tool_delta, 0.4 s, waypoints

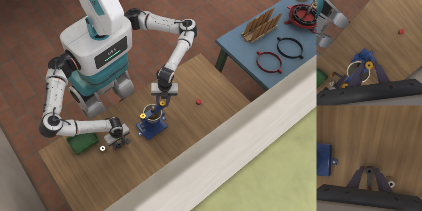R -155 1532 606, 0 100 0, -79 0 -61, 45. L 79 1341 770, 0 100 0, 100 0 2, 39. Base. Camera 1546, 4 87 49, 100 -4 0

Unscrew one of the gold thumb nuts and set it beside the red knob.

R500500500 L500500500500500493461 B500500500
